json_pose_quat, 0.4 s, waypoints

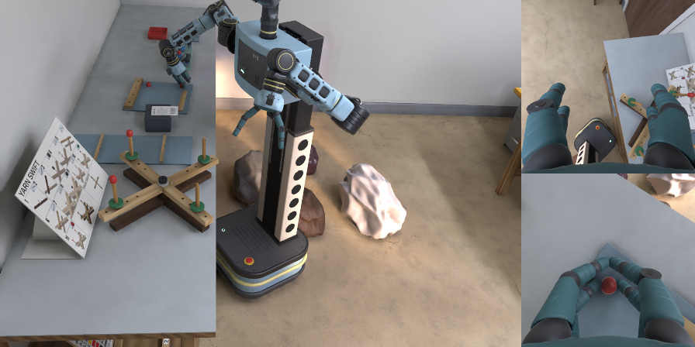R 95 -607 32, -42 -3 -91, -6 100 0, 0, tips 19 -5 131, 19 8 131, -19 19 131, -19 -17 131. L 401 470 436, 42 24 -88, 73 -67 16, 112, tips 19 66 131, 19 -66 131, -19 -66 131, -19 66 131. Base. Camera 1085 1386 1196, -48 -63 -61, -83 56 7
{"right": {"position": [0.095, -0.607, 0.032], "rotation": [0.217, 0.031, -0.976, 0.007], "gripper": 0.000, "thumb": [0.019, -0.005, 0.131], "index": [0.019, 0.008, 0.131], "middle": [-0.019, 0.019, 0.131], "ring": [-0.019, -0.017, 0.131]}, "left": {"position": [0.401, 0.470, 0.436], "rotation": [0.023, -0.878, -0.408, -0.247], "gripper": 0.112, "thumb": [0.019, 0.066, 0.131], "index": [0.019, -0.066, 0.131], "middle": [-0.019, -0.066, 0.131], "ring": [-0.019, 0.066, 0.131]}, "base": [0.000, 0.000, 0.000]}

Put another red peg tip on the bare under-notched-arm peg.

{"right": {"position": [0.097, -0.605, 0.061], "rotation": [0.218, 0.035, -0.975, 0.007], "thumb": [0.019, -0.002, 0.129], "index": [0.019, 0.003, 0.129], "middle": [-0.019, 0.014, 0.129], "ring": [-0.019, -0.012, 0.129]}, "left": {"rotation": [0.023, -0.878, -0.408, -0.248]}}
